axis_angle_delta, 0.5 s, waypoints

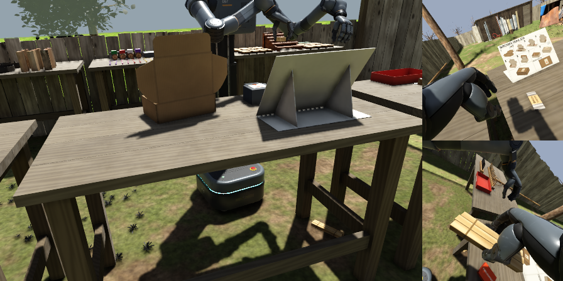R 319 178 1128, -1 0 -100, 59 81 -1, 43, tips 17 15 124, 26 75 125, 6 75 125, -15 74 121. L 495 398 1113, 10 -36 -93, -98 13 -15, 30, tips 17 -24 123, 26 -70 124, 6 -70 124, -15 -70 121. Base. Camera 1693 -841 1249, -85 36 -39, 40 91 -4

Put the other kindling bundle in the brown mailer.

right position: 0.0 0.0 0.0; gripper: 2.8; thumb: 0.2 2.5 -0.5; index: -0.1 -1.4 -0.3; middle: 0.0 -0.8 -0.2; ring: 0.0 -0.3 0.0
left position: 0.0 0.0 0.0; gripper: 2.9; thumb: 0.0 0.0 0.0; index: 0.0 0.0 0.0; middle: 0.0 0.0 0.0; ring: 0.0 0.0 0.0
base: -12.8 0.0 0.2
